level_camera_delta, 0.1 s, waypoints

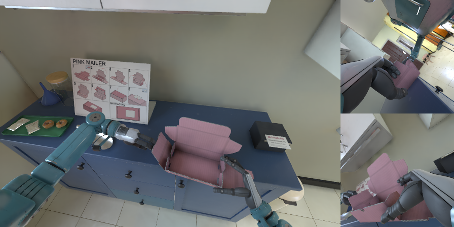R 181 513 218, -90 11 42, 36 -38 85, 96, tips 15 -9 124, 21 103 125, 4 103 125. L -88 493 315, 66 75 -4, -69 63 35, 42, tips 15 -18 124, 21 -75 125, 5 -75 125. Base. Head 10 44. Camera 1361, 0 69 72, 100 0 0

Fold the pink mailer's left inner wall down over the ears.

R500503500498500500500t500500500i500500500m496498501 L527491492496503486499t500501500i500500500m500501500 B500500500 E501501
